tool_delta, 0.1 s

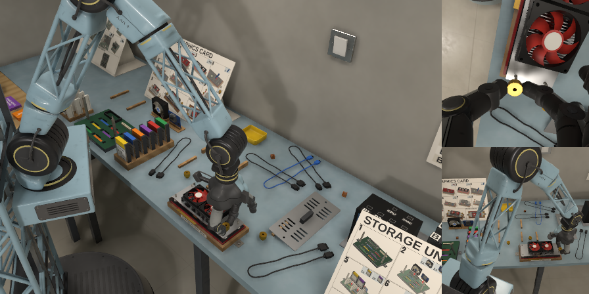R 19 898 814, 1 100 0, 56 0 83, 17, tips 0 -22 176, 30 96 175, 0 18 178, -30 96 175. Base. Camera 983, 0 61 79, 100 0 0

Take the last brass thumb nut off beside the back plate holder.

R477490511500500528485t500503499i500506497m500495499r500506497 B500500500
